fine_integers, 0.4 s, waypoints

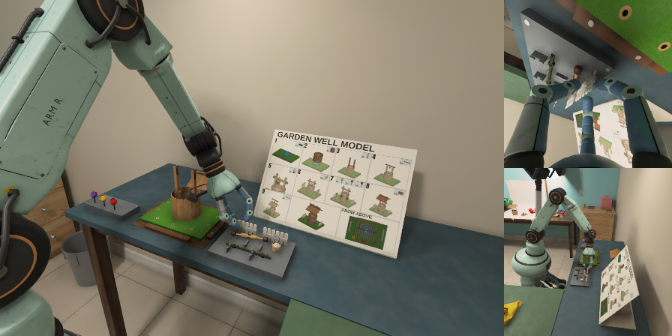R 403 -173 52, -2 -49 -87, 100 -5 0, 26, tips 0 -21 146, 18 11 147, -18 10 147. Base. Camera -148 -398 454, 87 31 -37, 35 -94 4
40342,-17268,5154,19842,18944,-5174,2596,0,-2088,14646,1810,1060,14662,-1835,1038,14670,0,0,0

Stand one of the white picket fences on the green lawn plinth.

40343,-17268,5170,19844,18943,-5168,858,0,-1183,14650,1020,601,14675,-983,590,14685,-12,-1,-1
